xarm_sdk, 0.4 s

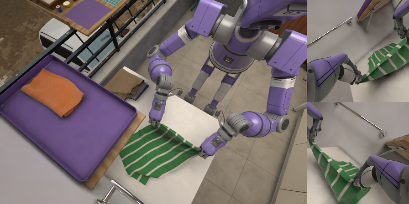R 566 -138 949, 26 8 -96, 93 23 27, 0, tips 13 39 125, 20 52 126, 4 51 126, -12 47 122. L 565 105 950, 27 -8 -96, -93 23 -28, 0, tips 14 -45 125, 22 -49 125, 2 -49 127, -13 -47 122. Base. Camera 762 -19 1739, -33 -24 -92, -56 83 -1
right.set_servo_cartesian([566.0, -138.5, 949.0, 164.1, -0.8, 104.3])
right.set_gripper_position(0)
right.move_thumb(13.3, 39.1, 125.4)
right.move_index(20.1, 52.3, 126.2)
right.move_middle(3.6, 51.1, 126.0)
right.move_ring(-12.1, 47.1, 122.0)
left.set_servo_cartesian([565.3, 104.9, 949.8, -163.8, -1.0, -104.2])
left.set_gripper_position(0)
left.move_thumb(13.8, -45.4, 124.6)
left.move_index(22.5, -48.8, 125.2)
left.move_middle(2.4, -49.2, 126.6)
left.move_ring(-12.5, -47.3, 121.8)
base.move(0.0, 0.0, 0.0)

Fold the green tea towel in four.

right.set_servo_cartesian([544.8, -135.1, 1004.9, 164.2, -0.8, 104.4])
right.move_thumb(17.3, 60.8, 117.6)
right.move_index(19.5, 38.7, 121.3)
right.move_middle(4.3, 45.0, 122.9)
left.set_servo_cartesian([544.3, 109.0, 1005.6, -164.0, -0.9, -104.3])
left.move_thumb(17.1, -65.7, 116.2)
left.move_index(20.1, -36.3, 120.3)
left.move_middle(4.4, -40.6, 122.1)
left.move_ring(-12.5, -48.0, 121.8)
base.move(0.0, -0.1, 0.0)
